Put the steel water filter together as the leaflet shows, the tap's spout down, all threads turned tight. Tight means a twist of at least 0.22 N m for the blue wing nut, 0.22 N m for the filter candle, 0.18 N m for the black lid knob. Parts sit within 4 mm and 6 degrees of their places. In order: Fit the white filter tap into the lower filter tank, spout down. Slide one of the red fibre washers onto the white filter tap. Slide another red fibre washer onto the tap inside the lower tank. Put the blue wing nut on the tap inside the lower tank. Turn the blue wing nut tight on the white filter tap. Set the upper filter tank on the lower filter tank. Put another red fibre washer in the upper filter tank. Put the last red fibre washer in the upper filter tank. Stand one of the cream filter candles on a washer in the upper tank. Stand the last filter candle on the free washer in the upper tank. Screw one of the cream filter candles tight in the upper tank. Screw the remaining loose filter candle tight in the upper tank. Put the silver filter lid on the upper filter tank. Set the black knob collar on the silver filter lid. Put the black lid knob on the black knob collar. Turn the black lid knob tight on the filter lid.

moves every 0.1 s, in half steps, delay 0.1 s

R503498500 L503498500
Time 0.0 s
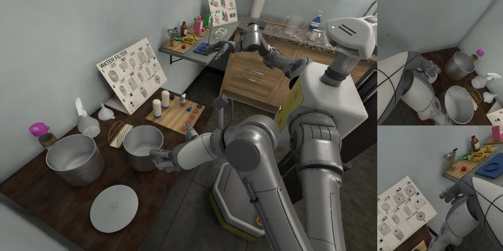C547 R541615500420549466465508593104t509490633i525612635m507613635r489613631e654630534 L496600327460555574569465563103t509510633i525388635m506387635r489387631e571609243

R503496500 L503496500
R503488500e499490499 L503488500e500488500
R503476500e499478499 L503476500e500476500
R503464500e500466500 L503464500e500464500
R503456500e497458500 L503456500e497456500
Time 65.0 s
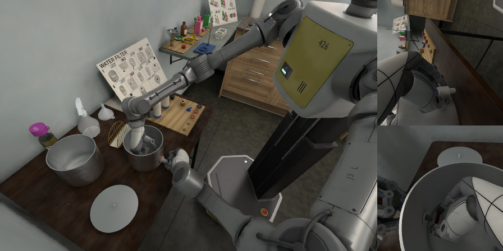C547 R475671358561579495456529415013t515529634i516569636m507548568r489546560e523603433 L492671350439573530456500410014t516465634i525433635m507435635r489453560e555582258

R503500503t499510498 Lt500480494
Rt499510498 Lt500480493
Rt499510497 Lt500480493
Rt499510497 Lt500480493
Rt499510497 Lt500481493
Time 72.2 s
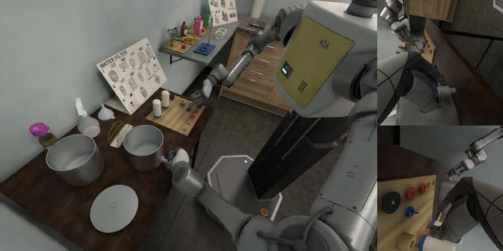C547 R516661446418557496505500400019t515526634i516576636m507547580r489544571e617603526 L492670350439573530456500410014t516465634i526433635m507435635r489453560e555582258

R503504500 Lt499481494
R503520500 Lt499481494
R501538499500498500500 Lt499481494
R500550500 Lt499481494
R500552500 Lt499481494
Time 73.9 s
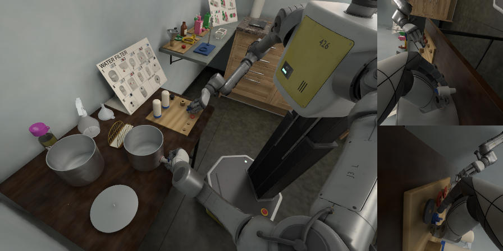C547 R516676446418557495506500400013t515530634i517570635m507547580r489544571e618611520 L492670350439573530456500410014t516465634i526433635m507435635r489453560e555582258

Rt501503500i500496500 Lt500481494
Rt500503500i500494500 Lt500481494i497513496
Rt500503500 Lt500481494
Rt500501500i500498500 Lt500481494
Rt500507498i501494497m500500499r500500499 Lt500481494i498513495
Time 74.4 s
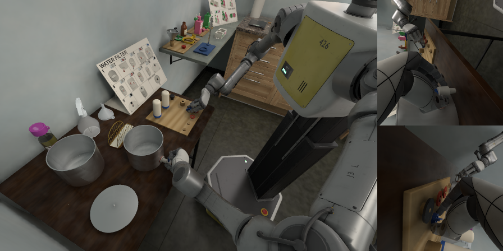C547 R516676446418557495506500400009t515532634i516567636m507547580r489544571e618611520 L492670350439573530456500410014t516465634i526433635m507435635r489453560e555582258

Rt501512496i502489495m500500496r500500497 Lt500481494
Rt501514496i502487495 Lt500481494
Rt501514496r500500497 Lt500480494
Rt501513496m500500497r500500497 Lt500480494
Rt501513496m500500497r500500497 Lt500480494
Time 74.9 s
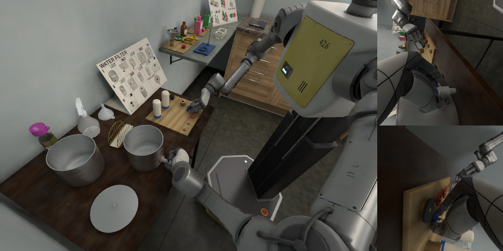C547 R516676446418557495506500400007t516534633i517566635m507548575r489544566e618611520 L492670350439573530456500410014t516465635i526434635m507435635r489453560e555582258

Rt501512496m500500497r500501497 Lt500480493
Rt500512497i502487496m500500497r500501497 Lt500480493
Rt500512497m500500497r500501497 Lt500480493
Rt500512497m500500497r500501497 Lt500480493
Rt500512497m500500497 Lt500481493
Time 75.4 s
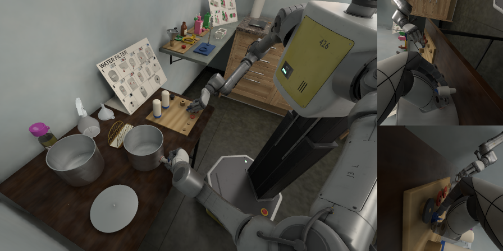C547 R516676446418557495506500400007t516534634i517566635m507548570r489545562e618611520 L492670350439573530456500410014t516465635i526433635m507435635r489453560e555582258

Rt500512497m500501497r500501498 Lt500481493
Rt500512496r500501499 Lt500481493
R501496501t500512496 Lt500480494m500505498
R503486500t500512496 Lt500480494
R503468500t500512497 Lt500480494
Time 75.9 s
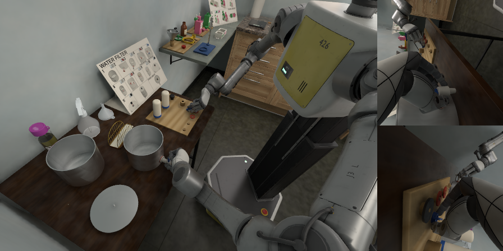C547 R516674446418558495506500400007t516534633i517566635m507549568r489546560e618610520 L492670350439573530456500410014t516465635i527434635m507435635r489453560e555582258

R501442499501500501500t500512497 Lt500480494
R498420493501502496500t500512497 Lt501480493i497513495
R492406485499508480500t500512496 Lt501480493
R485404472498514466500t500513496e402434546 Lt501480493
R477410463498518455500t500512496e371434534 Lt501481493
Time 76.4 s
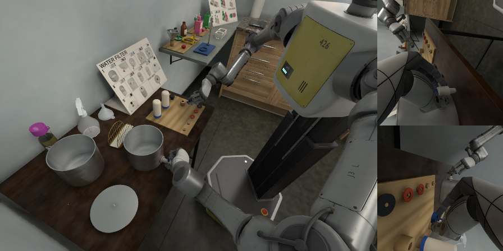C547 R514655443426567500500499400007t516534634i517566635m507549568r489546560e606598529 L492670350439573530456500410014t516465634i526433635m507435635r489453560e555582258

R475420456498520446500t500512497e354438518 Lt501481493
R472428453497520443500t500512497 Lt501481493
R471436446497520443500t500512497 Lt501481494
R463450434498520446500t500512496 Lt501481494
R455468416498518449500t500512496 Lt501481494
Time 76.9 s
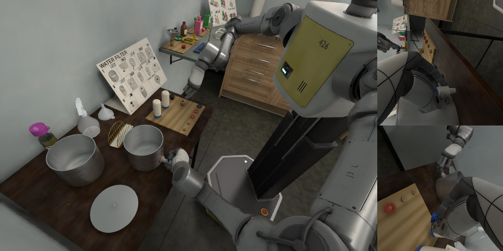C547 R508640430467594508481502402007t516534634i517565635m507549568r489546560e569586527 L492670350439573530456500410014t516465634i526433635m507435635r489453560e555582258

R446484399498518452500t500512496 Lt501480494
R440496388498516455500t500512497 Lt501480494
R440502385497516456500t500512497 Lt501480494
R438502387497516456500t500512497 Lt501480493
R440504388498516458500t500512496 Lt501480493
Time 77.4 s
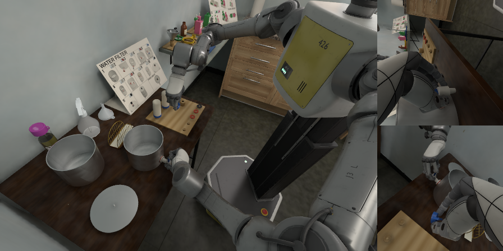C547 R492639399514599508468512406007t516534634i517565635m507549568r489546560e535591500 L492670350439573530456500410014t516465634i526433635m507435635r489453560e555582258

R440504388497518459500t500512496 Lt501480493
R440506388497518459500t500512496 Lt501481493
R438506390497518459500t500512497 Lt501481493
R438508390498516460500t500512497 Lt501481493
R442508398497516465500t500512497 Lt501481494
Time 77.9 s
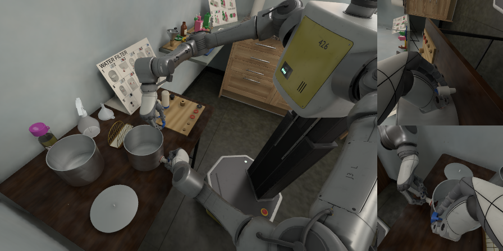C547 R477641369552585503463525411007t516534634i517565635m507549568r489546560e517590463 L492671350439573530456500410014t516465634i526433635m507435635r489453560e555582258

R455508419497514470500t500512497 Lt501481494
R469506445499510480500t500512496 Lt501481494
R486504477498506493500t500512496 Lt501480494
R497500497t500512496 Lt501480494
Rt500512497 Lt501480494
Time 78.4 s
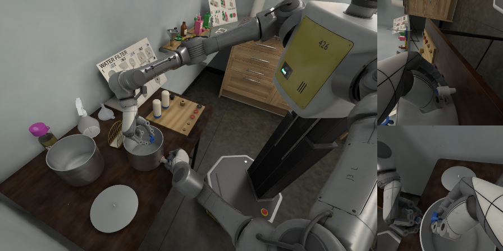C547 R472642359562578498461530413007t516534633i517565635m507549568r489546560e513587443 L492671350439573530456500410014t516465635i526433635m507435635r489453560e555582258

Rt500512497 Lt501480493
Rt500512497 Lt501480493
Rt500512496 Lt501480493
R503500503t500512496 Lt501480493
R503500506t500512496 Lt501481493
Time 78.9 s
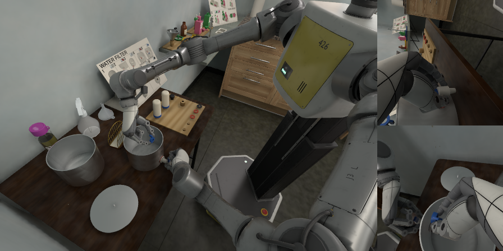C547 R472642359562579498460529413007t516534633i517565635m507549568r489546560e513588443 L492671350439573530456500410014t516465634i526433635m507435635r489453560e555582258

Rt500512497 Lt501481493
Rt500512497 Lt501481493
Rt500512497 Lt502481494m500506498
Rt500512497 Lt502481494
R504510501501500501500t500512496 L503498506490496505500t502481494
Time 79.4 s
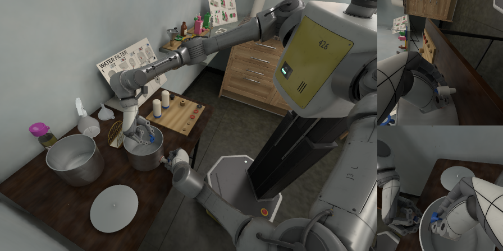C547 R472642359562579498460529413007t516534634i517565635m507549568r489546560e513588443 L492671350439573530456500410014t516465634i526433635m507435635r489453560e555582258

R504526501503500503500t500512496 L505498510481492509500t502480493
R506546503503498506500t500512496 L506498511471494514500t502480493
R507560501502498507500t500512497 L508498510464496516500t502480493m499506497
R507566501502498507500t500512497 L505498510460498517500t502477492i497514495m499507497
R506562503502498507500t500512497 L505498510460500517500t503475491i497516494m499509496
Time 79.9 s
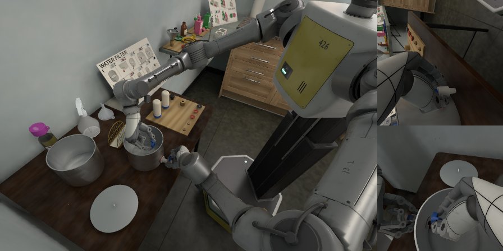C547 R473656359558581501460530413007t516534634i517565635m507549568r489546560e516593440 L493671351428569506462468413014t516465634i526433635m507435635r489453560e549578262

R504554501502498507500t500512496 L506500508460500517500t503472489i497517493m499510495
R504548501t500512496 L506500508460500517500t503472489
R506542500t500512496 L505500507460500517500t503472489
R506536503t499512497 L505502507460500517500t503472489m500509496
R504528501t499512497 L505502507460500517500t503472489
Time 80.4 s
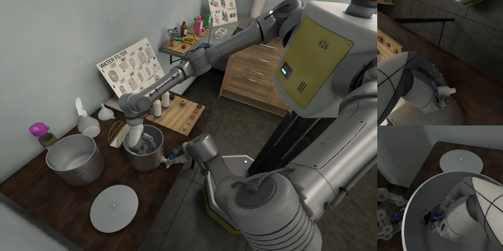C547 R473669359557582502460529413007t516534633i517565635m507549568r489546560e519597435 L493671351417554484470434431013t516464634i526433635m506436634r489453560e535572275

R504522501t499512497 L505502507460500517500t503472489
R503512503501500501500t499513496 L505502507464498516500t503472489
Rt499513496 L505504507468498514500t503472489
Rt499512496 L504502504481500509500t503472489
Rt499512497 L504500504492500503500t503472489
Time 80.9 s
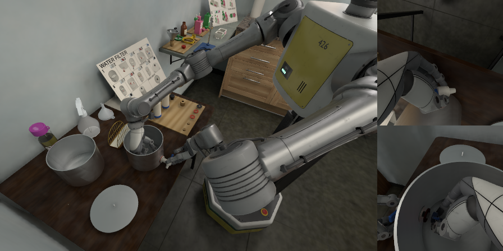C547 R473671359556583503460530413007t516534634i517565635m507549568r489546560e519598433 L493671351412538472479416451013t516464634i526433635m506436635r489453560e528573290

Rt499512497 Lt502478492i497514495m500506497
Rt499512497 Lt502481494i498513496m500505498
Rt499513496 Lt502481494
Rt499513496 Lt502481494
Rt499513496 Lt502480493i497513495
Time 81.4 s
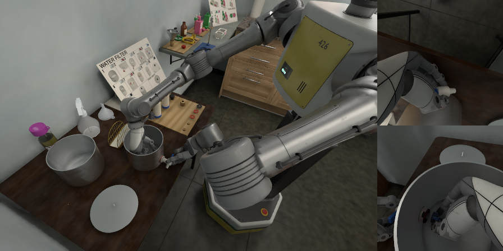C547 R473671359556583503460530413007t516534634i517565635m507549568r489546560e519598433 L493671352412538472479415451014t516465634i526433635m507435635r489453560e527573291

R504496501t499512496 L501500501t502480493
Rt499512496 Lt502480493
Rt499512496 Lt502481494
Rt499512497 Lt502481494
Rt499512497 Lt502481494
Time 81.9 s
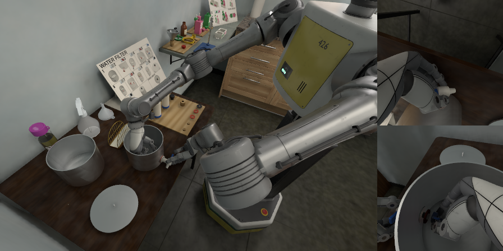C547 R473671359556583503460530413007t516534634i517565635m507549568r489546560e519598433 L493671352412538472479415451014t516465634i525433635m507435635r489453560e527573291

R504496501499502499500t499512497 Lt502480494
R506498503495504493500t499513496 Lt502480494
R506500503494504489500t499513496 Lt501480494
R508500500494504489500t499513496 Lt501480493
R510498498497502492500t499512496 Lt501480493
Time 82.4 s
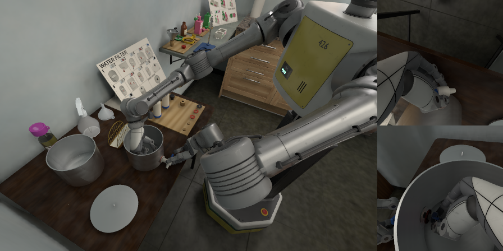C547 R475671358562578498460529413007t516534634i517565635m507549568r489546560e520598431 L493671352412538472479415451014t516465635i525433635m507435635r489453560e527573291

R513498501t499512496 Lt501480493
R511496499t499512496 Lt501481493
R511496499t499512497 Lt501481493
R511496499t499512497 Lt501481493
R510498498t499512497 Lt501481494
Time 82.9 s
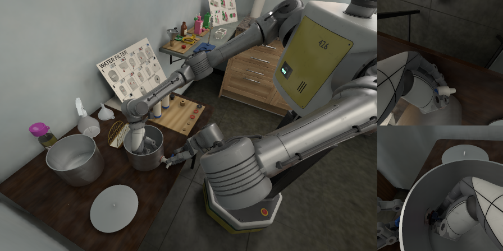C547 R477671358563578498460530413007t516534634i517565635m507549568r489546560e520599433 L493671352412538472479415451014t516465634i525433635m507435635r489453560e527573291

Rt499513496 Lt501481494
R506496500t499513496 Lt501481494
R504496501t499513496 Lt501480494
Rt499513496 Lt501480494
Rt499513496 L501498501t501480494
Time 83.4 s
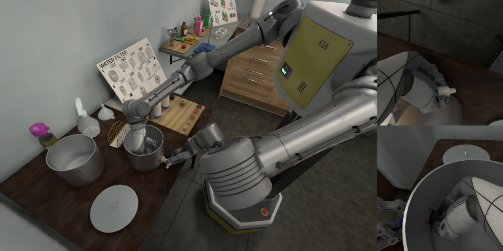C547 R477671358563578498460530413007t516534634i517565635m507549568r489546560e520599433 L493671352412538472479415451014t516465635i525433635m507435635r489453560e527573291

Rt499513496 L501498501499500501500t501480493
R503498500506500497500t499512496 L503500503490500505500t501480493
R503498500513500495500t499512496 L503500503487500505500t501480493
R503498500514500494500t499513496 L501498501492500503500t501479492i498514495m500506497
R504496498511500497500t499513496 Lt501481493
R504496498507500498500t499513496 Lt501481494i498513496
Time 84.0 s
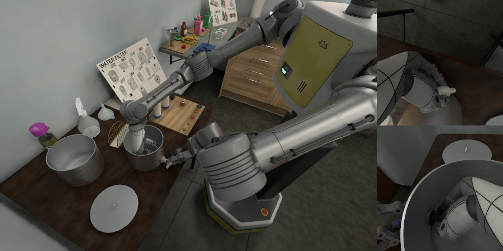C547 R477671357566575503462537416007t516533634i517565635m507549568r489546560e520596426 L493671352411534470481412456014t516464634i525433635m507435635r489453560e526574294

R504496501t499513496 Lt501481494m500505498
Rt499513496 Lt501480494
Rt499514496 Lt501480493
Rt499513496 Lt501481493
Rt499511497i502490497 Lt501481493
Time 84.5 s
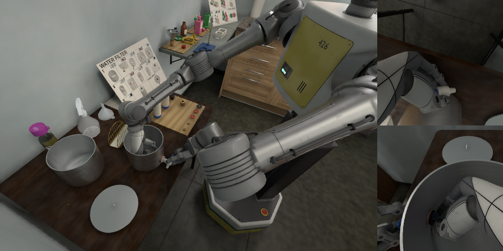C547 R477671357566575505462539416007t516533634i517565635m507549568r489546560e520595425 L493671352411534469481412456014t516464634i525433635m507435635r489453560e526574294

Rt500505499i501496499 Lt501481493
Rt500499500i500501500 Lt501481493
Lt501481494
Lt501481494
Rt500499500i500501500 Lt501481494
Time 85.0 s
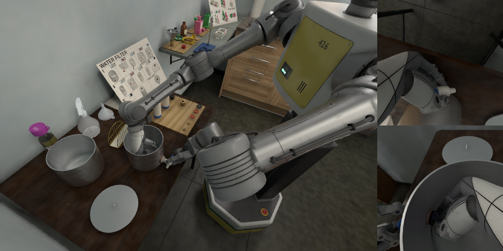C547 R477671357566575505462539416010t515531634i517567635m507549568r489546560e520595425 L493671352411534470481412456014t516464634i525433635m507435635r489453560e526574294

Rt500498500i500502500 Lt501481493
Ri500503500 Lt501481493
Lt501481493
Ri499503500m500501503r500498504 Lt501481494
Rm500499506r500497507 Lt500481494m500506497
R501494501m500499505r500498508 Lt500481494
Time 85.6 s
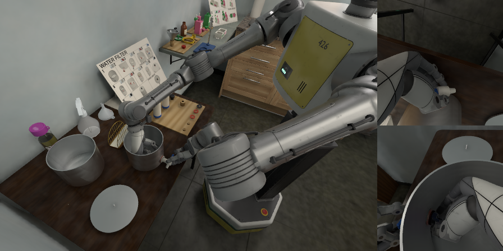C547 R477671357566575505462539416014t515529634i516571635m507549571r489544564e519595425 L493671352411534470481412456014t516464634i525433635m507435635r489453560e526574294

R497488503i500501500m500499507r500499506 Lt500481494
R496472502r500500504 Lt501481494
R496456502m499501504 Lt501481494
R499438501m499500502r500500502e483478528 Lt501481494
R503426503m500500502 Lt501481494
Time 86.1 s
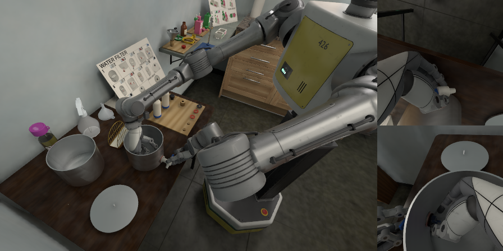C547 R475663357566575505462539416015t515529634i516573635m507548578r489544571e517593429 L493671352411534470481412456014t516464634i525433635m507435635r489453560e526574294

R503408508503498500500 L503496500513500495500t501481494
R502394515510496501500m500500502 L501494499529500489500t501481494e517486448
R498394528523488505500 L500492494544500481500t501479493i498514495m499507497
R499404543534482507500 L500492494553502475500t501477491i498515494m499508496
R496422545537480507500 L498492493557502473500t502474490i498517494m499509496
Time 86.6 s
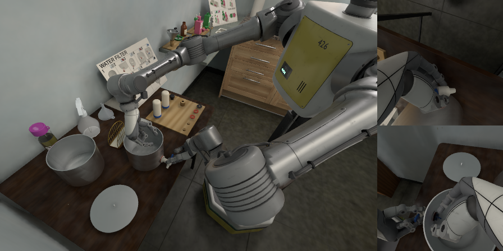C547 R474639363562576521466550420015t515529634i517573635m507547580r489543572e511581438 L493671352417552481472430434014t516464634i525433635m507435635r489453560e532571280

R496440540534482507500 L498492493558500475500t502472489i497517493m500510495
R500464527521488503500 L497492492558500475500t502473490m500510496
L497494492558502475500t502473489
L497496492558502475500t502473489
R503500503501500499500 L497496489558502475500t502473489
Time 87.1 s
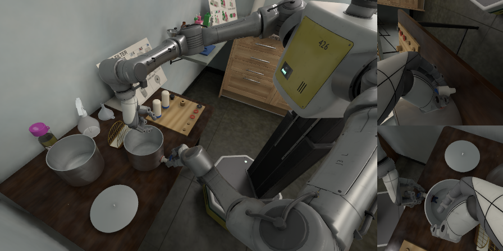C547 R474631369557573538471561426015t515529634i517573635m507547580r489543572e508574436 L493671351432572514461480410013t516464634i525433635m507436635r489453560e550579261

L497498489560500476500t502473490
L497500492560500476500t502473490
L497502492558500475500t502473489
L495500493558500475500t502473489
L495502493558498475500t502473489
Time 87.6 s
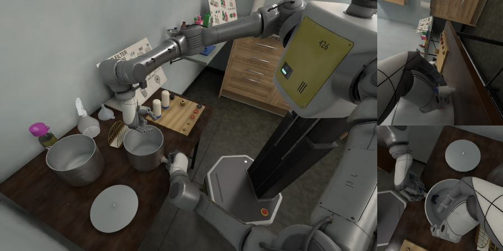C547 R474631369557572538471562427015t515529634i517573635m507547580r489543572e508574436 L493671350449569552462537415013t516464634i525433635m507436635r489453560e561592259

L495504493557498476500t501473490
L497504494551498479500t501473489
L500504497544500481500t501473489
L500502500528500487500t501473489
Lt501473489
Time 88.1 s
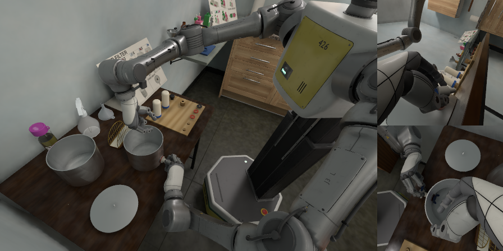C547 R474631369557572538471562427015t515529634i517573635m507547580r489543572e508574436 L492671349461550577473574439013t516464634i525433635m507436635r489453560e561606270

L500498503503498500500t500479493i498514495m499507497
Lt500482494i498513496m499506498
Lt500481494
Lt500481494
Lt500481494m500506497
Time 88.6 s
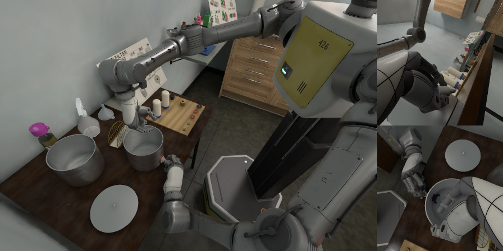C547 R474631369558572538471562427015t515529634i517573635m507547580r489543572e508574436 L492671349460549578474575439014t516465634i525433635m506436635r489453560e561606270

Rt500501500i500502501 Lt500481493
Rt501509500i500514501m500499511r500499504 Lt500481493
Rt507538493i502549493m498520543r499502526 Lt500481493
Rt512562478i507569478m496573553r496539555 Lt500481493
Rt513562470i509560473m495608524r493597541 Lt500481494
Rt510543472i509532480m500597488r493603511 Lt500481494
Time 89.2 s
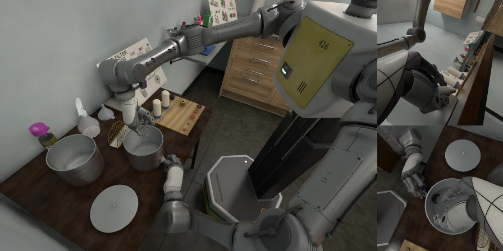C547 R474631369558572538471562427026t526585618i522640619m503613637r486580628e508574436 L492671349460549577474575439014t516465634i525433635m506436635r489453560e561606270

Rt505519484i506511490r496570483 Lt500481494
Ri504502498 Lt500481494
Rt499498501i502494505m501484512r500499501 Lt500481494
Rt499493502i503488511m501424522r503454519 Lt500481494
Rt498487501i502475518m501386486r506403499 Lt500481494
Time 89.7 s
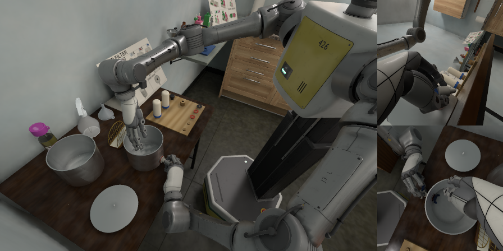C547 R474631369557572538471562427031t530603603i529647613m504653622r482646615e508574436 L492671349460549577474575439014t516465634i525433635m506436635r489453560e561606270

Rt498486499i502479514m501406445r507401456 Lt500481494
Ri501486508m501455436r506439436 Lt499481494
Rt499493499i500491504r502484455 Lt499481494
Rt500497499m500500489 Lt499481494
Rt500497500m500500495r500501493 Lt499481494
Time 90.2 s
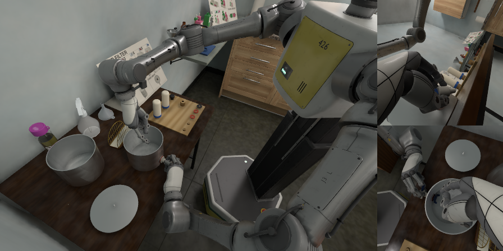C547 R474631369558572538471562427000t528588602i531622630m506543573r489539569e508574436 L492671349460549577474575439014t516465634i525433635m506436635r489453560e561606270

R501504501i500498501m500500497r500501495 Lt499481494
R501520501 Lt499481494
R503542503500502500500m500500498 Lt499481494
R503560503 Lt499481494
R504570501499504501500e509526478 Lt499481494
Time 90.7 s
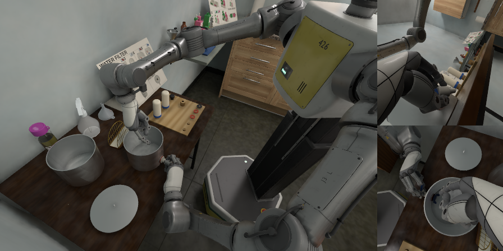C547 R473639369558572538470562427000t527586601i531618631m505543570r489540563e510577434 L492671349460549577474575439014t516465634i525433635m506436635r489453560e561606270

R504572501 Lt499481494
R503568503 Lt499481494
R503560503500502503500 Lt499481494
R503548503 Lt499481494
R503534503 Lt499481494
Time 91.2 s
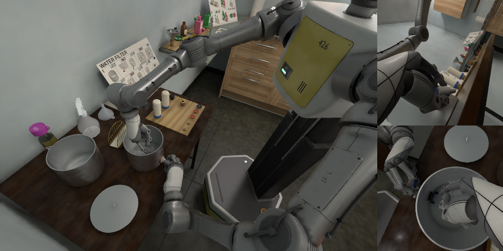C547 R474655369559572536468562428000t527586601i531618631m505543570r489540563e513584429 L492671349460549577474575439014t516465634i525433635m506436635r489453560e561606270

R503522503500500500500 Lt499481494
Lt499481494
Lt499481494
Lt499481494
L503496503t499481494
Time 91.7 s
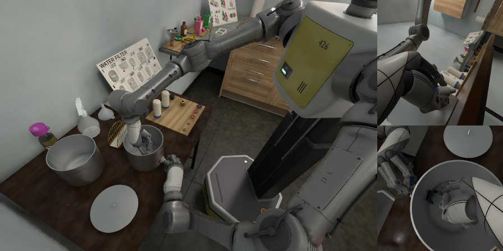C547 R474659369559572536469562428000t527586601i531618631m505543570r489540563e514585427 L492671349460549578474575439014t516465634i525433635m506436635r489453560e561606270

R503498503 Lt499481494
R503498503 Lt499481494
R506496503 L501498499500504500500t498481494
R514492502 L498498496500512500500t498481494
R521492500 L495498493499516501500t498481494
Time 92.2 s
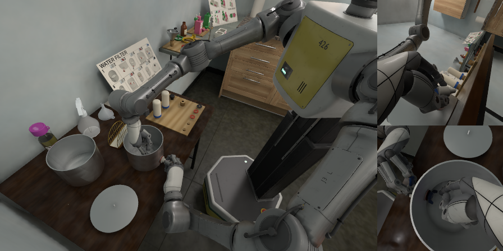C547 R474659369559572536468562428000t527586601i531618631m505543570r489540563e514586428 L492671349462549578473575440014t516465634i525433635m506436635r489453560e559606271

R523494499 Lt499479493
R517500496 L501496501492504503500t498481493
R507504495500502500500 L503494503476502511500t498481493
R501508496 L503492506460500520500t498479493e492442455
R499510499 L506492508446500527500t499477492i498515495m500507497
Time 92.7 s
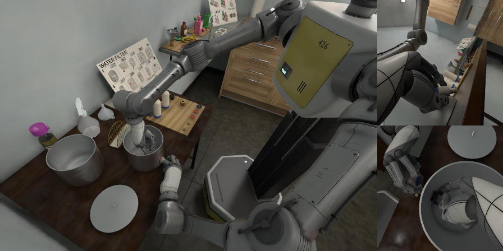C547 R477659368559572536468562428000t527586601i531618631m505543570r489540563e514587429 L492671348464556575464566434014t516465634i525433635m506436635r489453560e557599268

R500510500 L508490510438500530500t499474490i498516494m500509496
R501508501i500502499 L508490512435500533500t499473489i498517493m500510495
R503506503 L508492512435500533500t499473489
R503506503i500503499 L508494512435502533500t499473490m499509496
L508496512436502531500t499473489i497516494
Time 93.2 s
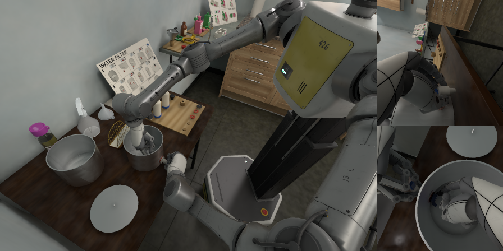C547 R477662367559572536468562428000t527586601i532618631m505543570r489540563e515588427 L492671349443575532453503412013t516464634i526433635m507436634r489453560e553581259

R503502506i499502499 L506498514436500531500t499472489
R503502506i499502499 L506500514438500533500t499472489
R503504506 L508502512436500531500t499472489e400420598
R503504503 L506504511435500530500t499472489
R504502504i499502500 L506504508433500531500t499472489e418468631
